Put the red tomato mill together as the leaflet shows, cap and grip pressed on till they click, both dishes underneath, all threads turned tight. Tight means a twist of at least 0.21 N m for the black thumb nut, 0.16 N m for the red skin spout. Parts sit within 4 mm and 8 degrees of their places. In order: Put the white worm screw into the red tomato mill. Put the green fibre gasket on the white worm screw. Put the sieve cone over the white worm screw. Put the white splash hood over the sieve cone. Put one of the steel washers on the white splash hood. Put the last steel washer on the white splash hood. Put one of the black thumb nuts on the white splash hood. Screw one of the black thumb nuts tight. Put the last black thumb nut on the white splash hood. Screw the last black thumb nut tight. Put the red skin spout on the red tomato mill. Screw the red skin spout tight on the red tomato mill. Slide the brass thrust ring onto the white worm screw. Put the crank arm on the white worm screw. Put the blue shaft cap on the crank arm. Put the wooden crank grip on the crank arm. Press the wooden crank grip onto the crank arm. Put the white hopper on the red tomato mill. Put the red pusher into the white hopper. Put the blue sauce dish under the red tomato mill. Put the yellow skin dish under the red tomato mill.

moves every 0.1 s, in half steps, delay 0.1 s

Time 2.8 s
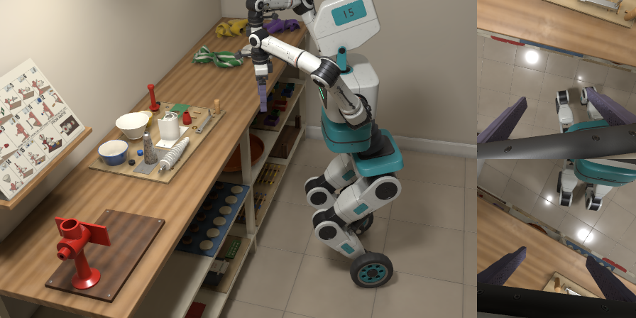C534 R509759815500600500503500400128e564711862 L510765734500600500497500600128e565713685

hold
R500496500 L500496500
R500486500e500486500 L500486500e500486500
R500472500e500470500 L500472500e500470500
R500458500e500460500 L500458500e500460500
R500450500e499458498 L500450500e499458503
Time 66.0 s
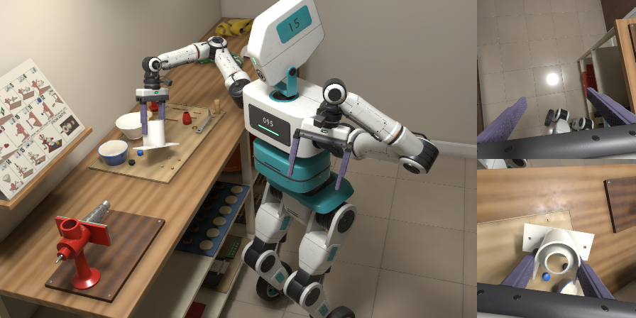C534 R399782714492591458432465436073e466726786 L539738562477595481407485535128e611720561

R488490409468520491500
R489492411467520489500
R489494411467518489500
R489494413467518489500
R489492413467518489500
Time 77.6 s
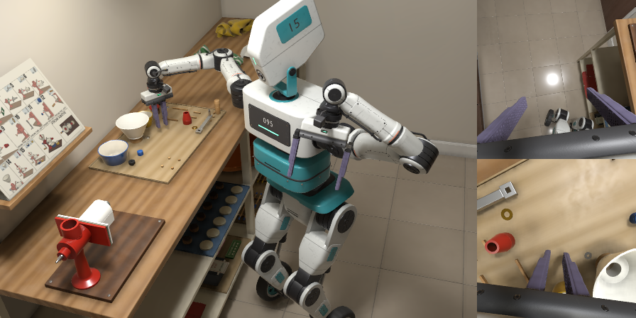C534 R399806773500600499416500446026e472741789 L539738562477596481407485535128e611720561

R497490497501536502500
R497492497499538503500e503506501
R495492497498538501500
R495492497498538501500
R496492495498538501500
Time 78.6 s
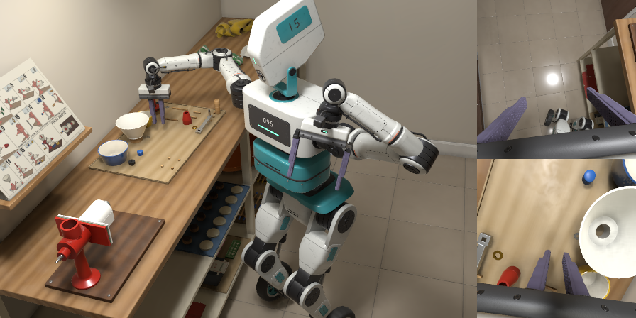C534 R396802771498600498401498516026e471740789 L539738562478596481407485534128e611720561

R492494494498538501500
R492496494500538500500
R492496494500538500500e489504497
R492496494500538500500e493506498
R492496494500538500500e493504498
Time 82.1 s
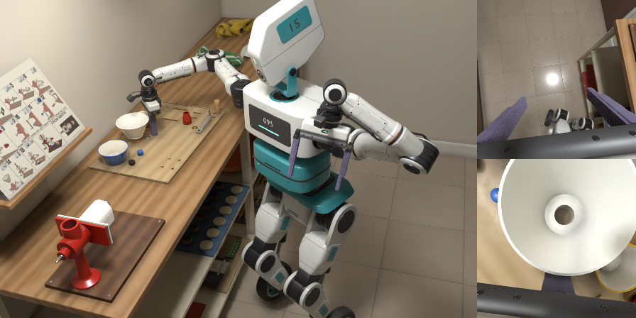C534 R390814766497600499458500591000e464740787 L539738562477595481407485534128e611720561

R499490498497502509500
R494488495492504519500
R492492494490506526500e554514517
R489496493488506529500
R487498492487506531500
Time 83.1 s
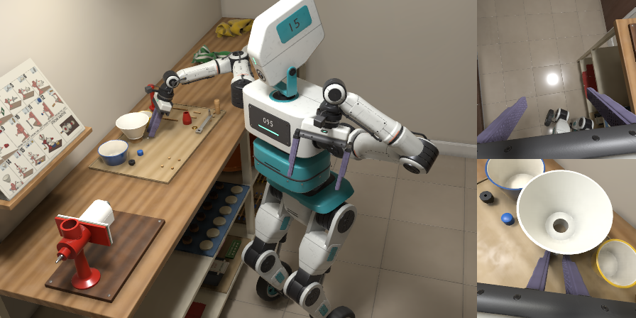C534 R385811763452587484468499595026e489746792 L539738562478596481407485534128e611720561

R494496495493504517500
hold
R499498498499500503500
R500500500499500503500
hold
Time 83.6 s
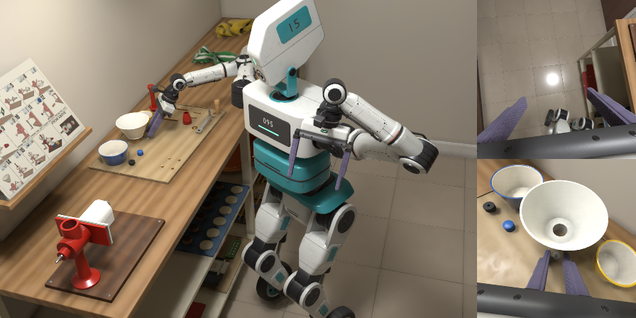C534 R384810762443580482470500595026e496751791 L539738562478596481407485535128e611720561

hold
hold
R491504497
R481508493
R481510493501500497500
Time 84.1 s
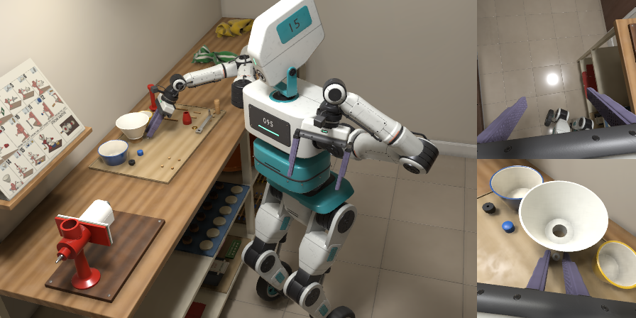C534 R383810761443580482470500595026e495751791 L539738562477595481407485535128e611720561

R486512496
R494508500
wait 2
R498504501500500500496
hold
R498504501500500500496
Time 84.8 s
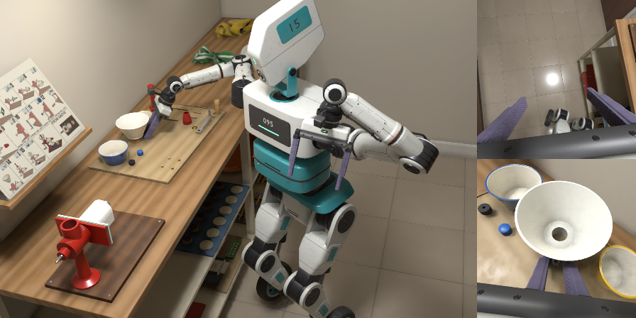C534 R381812761443580482470500595026e491751792 L539738562477595481407485535128e611720561

hold
R500504500500500500496
hold
R500504500500500500496
hold
hold
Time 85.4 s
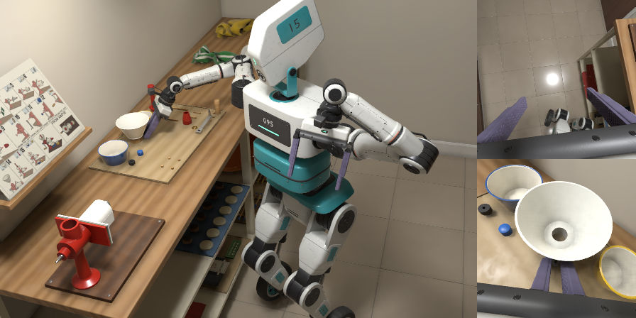C534 R381812760443580482470500595017e492751792 L539738562477595481407485534128e611720561

R500504500500500500496
R500504500500500500496
R500504500500500500505
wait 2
R500500500
R503498501
R514498506
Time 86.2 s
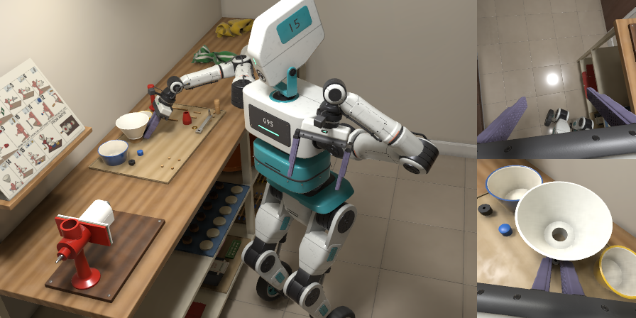C534 R381812760443580482470500595016e492751792 L539738562477595481407485535128e611720561

R530498509
R539498511e543504497
R542498512e542504495
R542500512e544500494
R540502513e542500493
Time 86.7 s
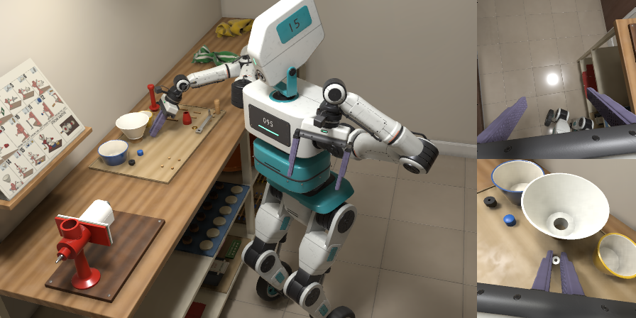C534 R389811763443580482470500595016e500751791 L539738562478595481407485535128e611720561

R533502511e532492494
R525504507499500498510e522482497
Re506480500
R503502501
hold
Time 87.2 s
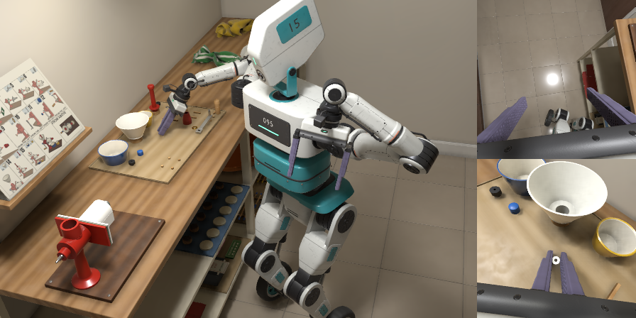C534 R396812765443580482470500595016e508748790 L539738562477595481407485534128e611720561

hold
hold
R501500502
R501492502501500496500
R500486500503500491500
R502488499507500481500
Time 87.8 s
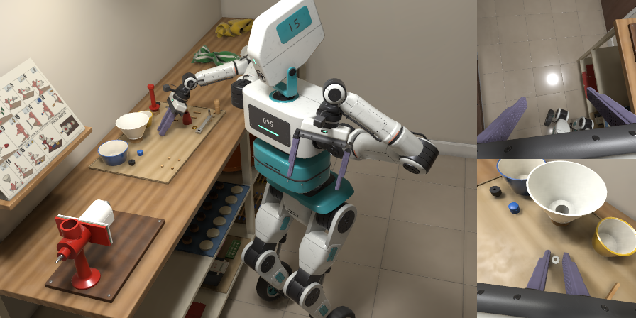C534 R396811766444581482470501595026e508747790 L539738562477595481407485535128e611720561

R503494501509500474500
R503498501511500467500
R504498501512500465500e423470503
R504498499510500465500
R504496501510500465500
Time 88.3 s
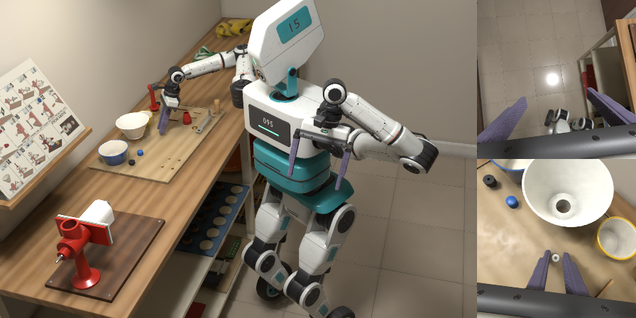C534 R397809766466594489470500595026e492738792 L539738562477595481407485534128e611720561

R505496503512500465500
R505496503511500467500
R503496501509500474500
R503496501507500481500
R502498499503500491500
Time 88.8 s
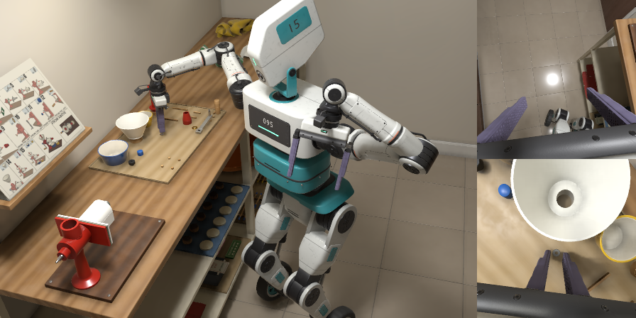C534 R398808766496600498470500595026e473734789 L539738562477595481407485535128e611720561

R500500500501500497500
hold
hold
R497512499
R495524497
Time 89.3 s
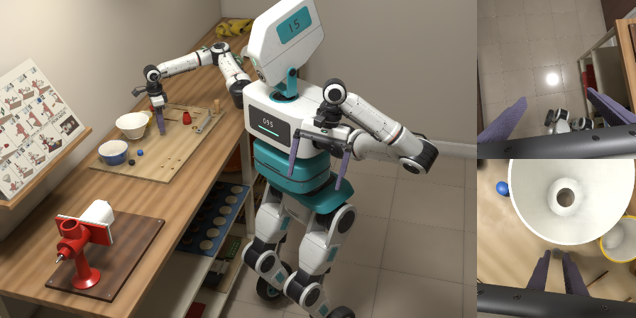C534 R398808766500600500470500595026e470734788 L539738562477595481407485535128e611720561

R495530497
R497528499
R500516500501500502500
hold
R501504502500500500492
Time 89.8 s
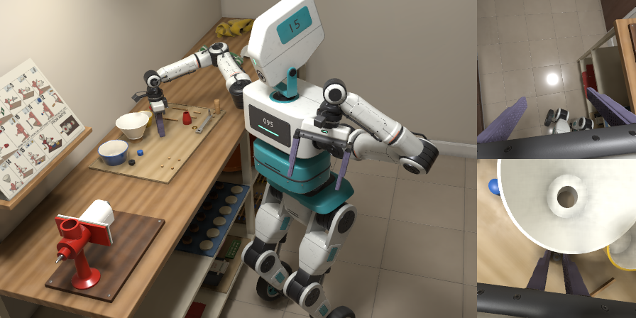C534 R398814766500600500470500595026e468734788 L539738562477595481407485535128e611720561

hold
hold
R500506500500500500492
hold
hold
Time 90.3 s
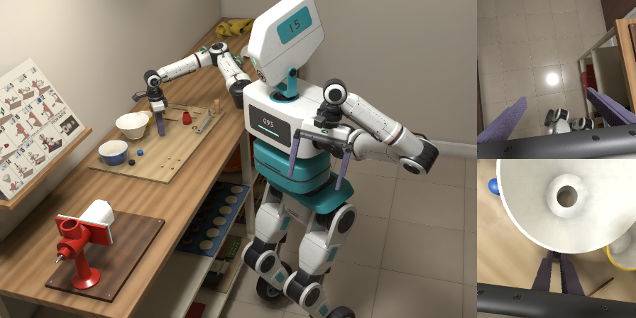C534 R398814766500600500470500595016e469734788 L539738562477595481407485535128e611720561

hold
R500504500500500500493
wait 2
R500484500e505506503
R501464496
R500446479493504504500
R501442456483508507500
R498450434478512509500
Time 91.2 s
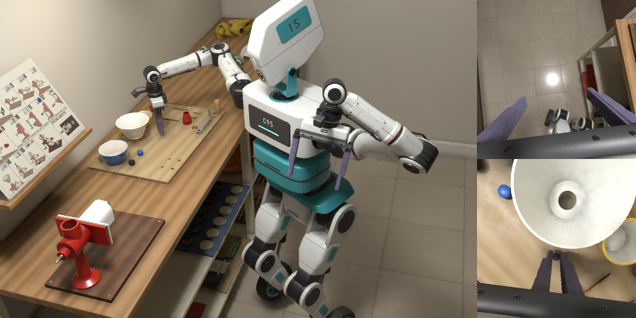C534 R398807764499600498471501596016e470734788 L539738562478595481407485534128e611720561

R491464419475516512500
R486472410473516513500e508518504
R484476409470516512500
R479480408470516512500
R475482409472518511500
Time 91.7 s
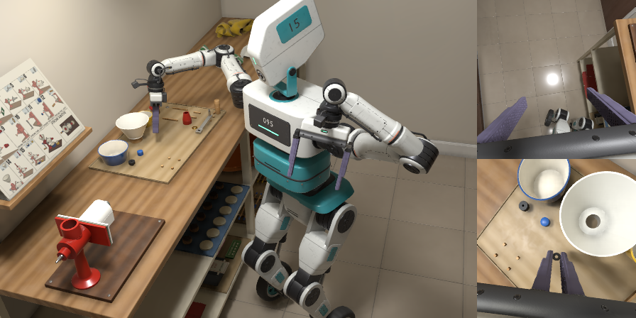C534 R395796742486596476483522596016e473737789 L539738562477595481407485535128e611720561

R471480409472518511500
R468482412472516511500e487516498
R465482417472514511500
R465484423474514510500
R472486440480512509500
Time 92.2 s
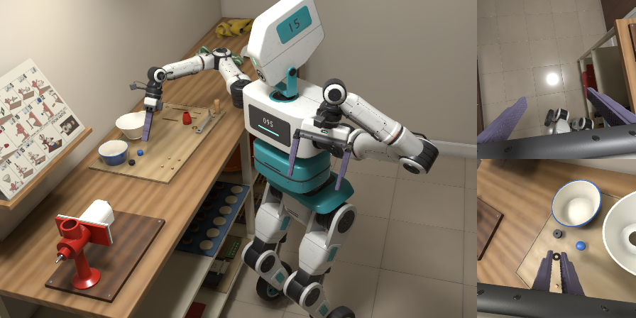C534 R387792718472585455495545589016e469740789 L539738562478596481407485534128e611720561

R480490458485508507500
R490496480490504503500
hold
hold
hold
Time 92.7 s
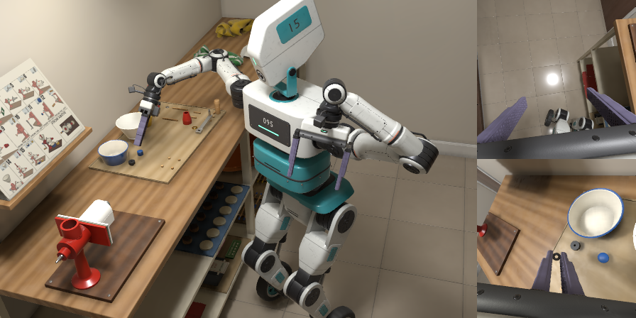C534 R383790708465578447499556583016e467741788 L539738562477595481407485535128e611720561

B500500501
B499500510
B497500526
R499498498 L502500499 B495500543
R501498496 B494500555
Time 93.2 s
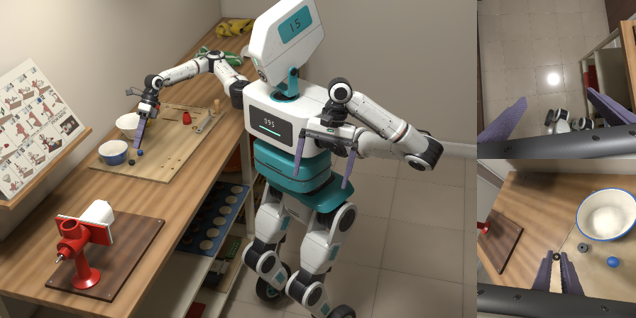C534 R382790700468578446494556583016e463741786 L545738563479596480406485530128e616720564

L502500499 B493499562
B493499562
L501500502 B493500555
B495500543
L500500500 B497500527
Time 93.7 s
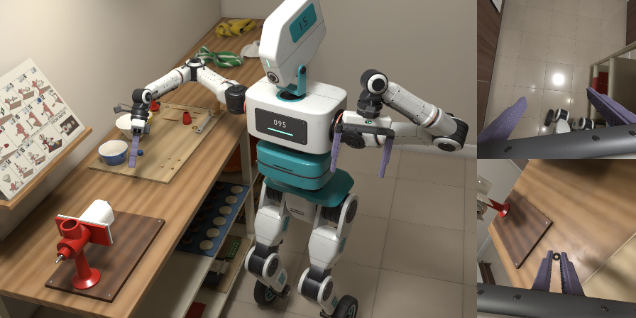C534 R383789667481578440476555580016e443741769 L573738570483595475401485508128e641720586

R499502503
L496500499
R499500503
hold
hold
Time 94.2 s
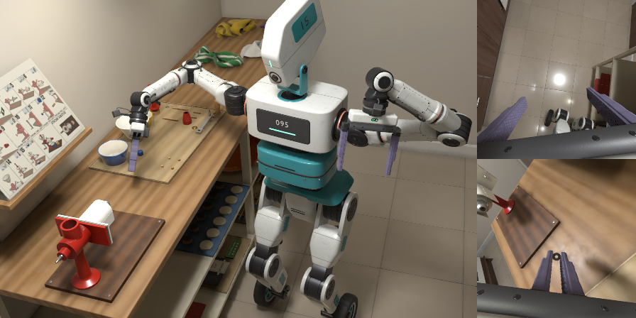C534 R384790663482578439474556579016e440741765 L576738571484595475401485505128e646720591

R496500480494502500500
R492500456487506500500
R486498437480510502500
R481494426471512503500
R475490422466514500500
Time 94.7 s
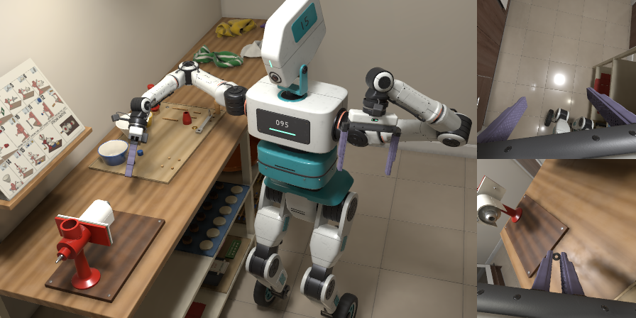C534 R381789653478570432477564573016e437741763 L576738571484596475401485505128e646720592

R470488419466514500500
R469486415465512501500
R465484415464512499500
R461480416465512496500
R458478415465512494500
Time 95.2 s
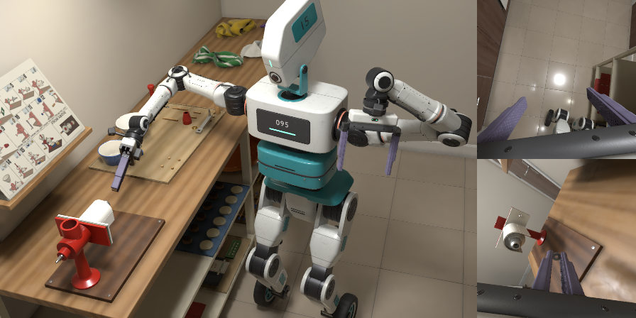C534 R373785630470546416486585551016e428742754 L576738571484595475401485505128e646720592

R458474413465510494500
R455472411465508494500
R453468410464508493500
R453468412464508493500
R454466414464506493500e464514413
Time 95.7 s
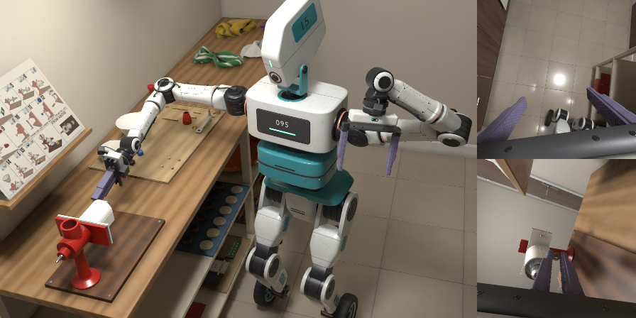C534 R362778605466518408495598521016e416745736 L576738571484595475401485505128e646720592

R458470415466504492500
R463476417475502495500
R468490424489502497500
R472494440
R480496456498502501500
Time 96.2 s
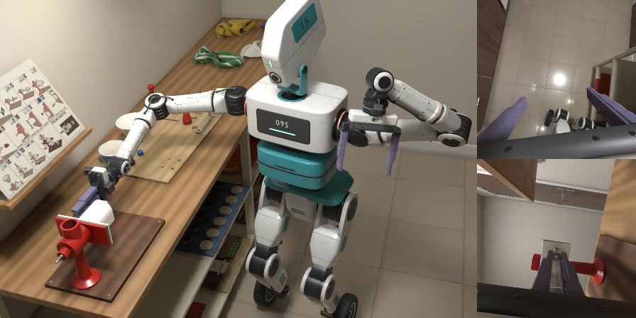C534 R353772583465500406500600500016e409750712 L576738571484595475401485505128e646720592

R488498476
R495500491
R496500499
hold
hold
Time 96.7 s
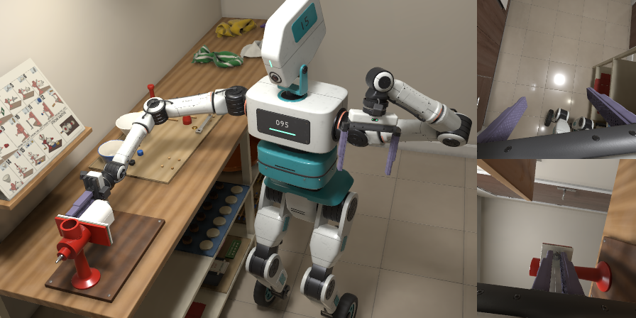C534 R351772578464500407500600499016e408750705 L576738571484595475401485505128e646720592

hold
R501500497502498499500
R499500496
R498500494
R498500492
R497500490
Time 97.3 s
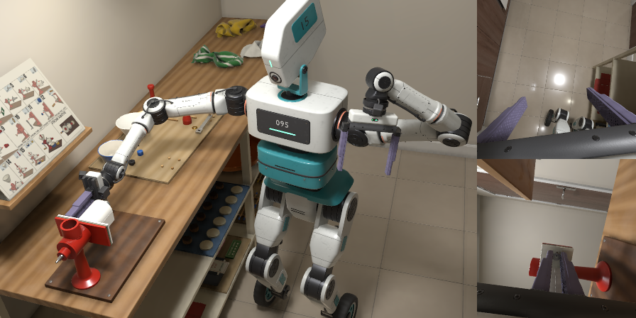C534 R351772577465500406500600500016e408750704 L576738571484595475401485505128e646720592

R495500491
hold
R499500498
hold
hold
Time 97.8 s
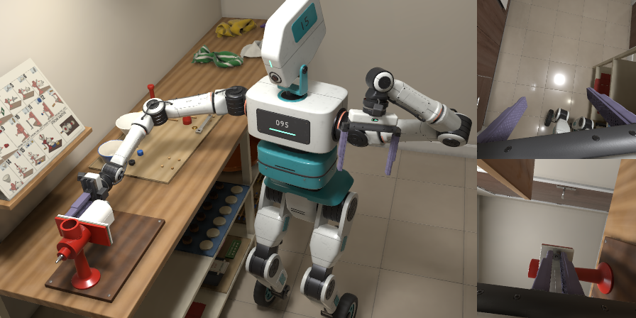C534 R350772576465500406500600500016e408750702 L576738571484595475401485505128e646720592

R498500492
R496500487
R495500485
R496500487
hold
